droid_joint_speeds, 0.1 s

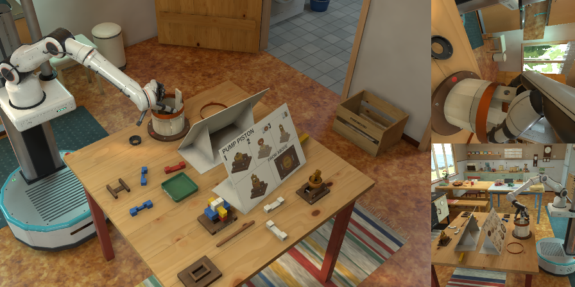R joints -28 49 70 20 106 140, 536 490 158, 0 74 -67, -100 -1 -1, 77, tips 22 -2 178, 21 132 179, 9 61 105, -14 57 94, -30 56 85. Torso joints 535. Base. Camera 2011 -389 1464, -58 46 -68, 62 78 0

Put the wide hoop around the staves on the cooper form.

[0.00, 0.00, 0.00, 0.00, 0.00, 0.00, 0.42, 0.000, 0.000, 0.000, 0.004, -0.025, 0.001, 0.000, 0.000, 0.000, 0.000, 0.000, 0.000, 0.000, 0.000, 0.000, 0.000, 0.000, 0.000, 0.00]
